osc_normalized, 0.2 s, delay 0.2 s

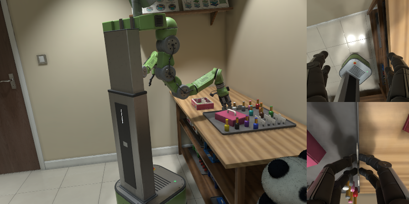R 504 -346 47, 25 -18 -95, 60 80 0, 0, tips 18 -8 147, 18 7 147, -18 8 147, -18 -7 147. L 473 342 147, 0 0 -100, 62 -79 0, 126, tips 18 74 147, 18 -74 147, -18 -74 147, -18 74 147. Base. Camera -961 -1215 581, 63 72 -27, 74 -67 -8

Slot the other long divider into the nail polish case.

[-0.002, 0.000, 0.212, 0.000, 0.000, 0.000, 1.00, 0.000, 0.000, 0.000, 0.000, 0.000, 0.000, 0.000, 0.000, 0.000, 0.000, 0.000, 0.000, 0.000, 0.000, 0.000, 0.000, 0.000, 0.000, -1.00, 0.000, 0.000, 0.000, 0.000, 0.000, 0.000, 0.000, 0.000, 0.000, 0.000, 0.000, 0.000, 0.000, 0.000, 0.000]
